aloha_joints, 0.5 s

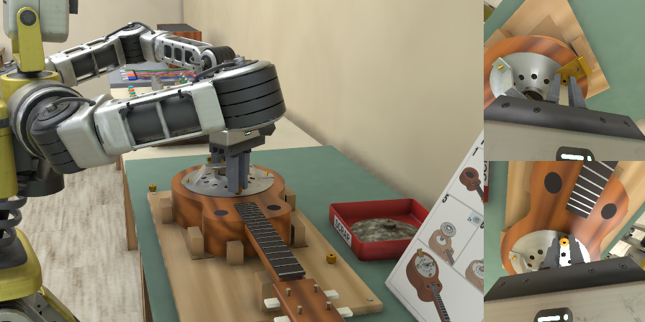R joints 115 49 -107 120 -75 84 137, 370 -177 93, 0 0 -100, -94 -35 0, 18. L joints 105 12 -96 91 -75 86 15, 415 -15 97, 0 0 -100, 89 45 0, 16. Torso joints 349. Base. Camera -146 -1092 485, 47 82 -31, 87 -50 0
[1.832, 0.202, -1.684, 1.586, -1.316, 1.509, 0.258, 0.14, 2.004, 0.856, -1.869, 2.090, -1.308, 1.467, 2.389, 0.16, 0.349, 0.000, 0.000, 0.000]

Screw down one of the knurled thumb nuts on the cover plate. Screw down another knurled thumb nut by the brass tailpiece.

[1.907, 0.192, -1.770, 1.586, -1.241, 1.440, 1.212, 0.28, 1.959, 0.863, -1.811, 2.089, -1.325, 1.502, 1.421, 0.21, 0.348, 0.000, 0.000, 0.000]
